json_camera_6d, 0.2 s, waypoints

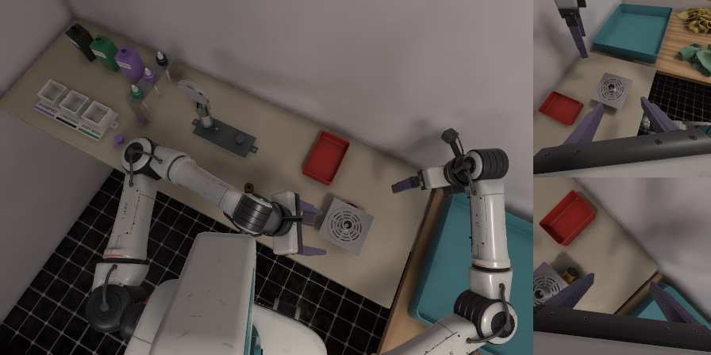R 423 20 910, -5 18 98, 99 -15 8, 128. L 126 135 811, 59 26 76, 3 94 -34, 86. Camera 992, 1 -35 -94
{"right": {"position": [0.423, 0.020, 0.910], "rotation": [-0.162, -0.972, 0.170, 0.986, -0.150, 0.076], "gripper": 0.128}, "left": {"position": [0.126, 0.135, 0.811], "rotation": [0.808, -0.224, -0.545, 0.029, 0.939, -0.344], "gripper": 0.086}}

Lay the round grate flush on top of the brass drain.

{"right": {"position": [0.423, 0.020, 0.910], "rotation": [-0.162, -0.972, 0.170, 0.986, -0.151, 0.075], "gripper": 0.128}, "left": {"position": [0.116, 0.138, 0.804], "rotation": [0.813, -0.222, -0.539, 0.027, 0.938, -0.345], "gripper": 0.126}}
